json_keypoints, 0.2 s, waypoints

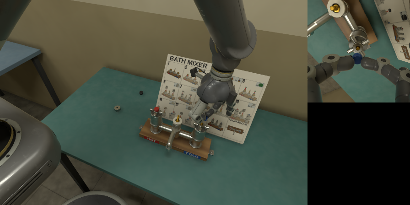R 515 -332 196, -1 1 -100, 90 -44 -2, 10, tips 0 -20 158, 30 97 175, 0 14 160, -30 95 177. Camera 72 -367 661, 62 34 -70, 49 -87 1
{"arm": {"points": [517.1, -332.3, 316.4, 501.8, -325.1, 196.7, 528.8, -338.1, 196.2], "thumb": [0.0, -19.7, 157.8], "index": [30.3, 97.0, 175.2], "middle": [0.0, 13.5, 160.0], "ring": [-30.3, 94.6, 176.5]}}

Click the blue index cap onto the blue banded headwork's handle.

{"arm": {"points": [516.2, -331.9, 301.4, 506.1, -327.3, 181.5, 524.1, -336.0, 181.3], "thumb": [0.0, -10.7, 153.3], "index": [30.3, 95.8, 176.0], "middle": [0.0, -1.6, 152.1], "ring": [-30.3, 95.6, 175.5]}}
